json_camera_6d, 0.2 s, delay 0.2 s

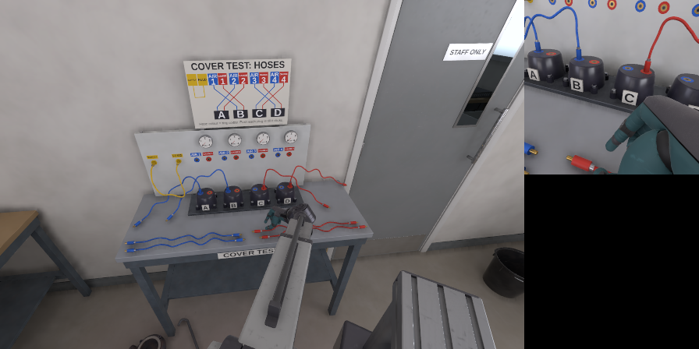R 22 223 1047, -55 71 44, -13 -59 79, 8, tips 15 29 122, 15 67 123, 6 37 87, -9 31 78, -19 32 71. Base. Head -64 35. Camera 1696, 0 -82 -58
{"arm": {"position": [0.022, 0.223, 1.047], "rotation": [-0.826, -0.379, -0.418, -0.130, -0.593, 0.795], "gripper": 0.008, "thumb": [0.015, 0.029, 0.122], "index": [0.015, 0.067, 0.123], "middle": [0.006, 0.037, 0.087], "ring": [-0.009, 0.031, 0.078], "little": [-0.019, 0.032, 0.071]}, "base": [0.000, 0.000, 0.000], "head": [-1.123, 0.615]}

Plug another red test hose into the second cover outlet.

{"arm": {"position": [0.010, 0.233, 1.056], "rotation": [-0.833, -0.382, -0.402, -0.113, -0.593, 0.797], "gripper": 0.008, "thumb": [0.015, 0.029, 0.122], "index": [0.015, 0.067, 0.123], "middle": [0.006, 0.036, 0.087], "ring": [-0.009, 0.031, 0.078], "little": [-0.018, 0.033, 0.071]}, "base": [0.000, 0.000, 0.000], "head": [-1.123, 0.615]}
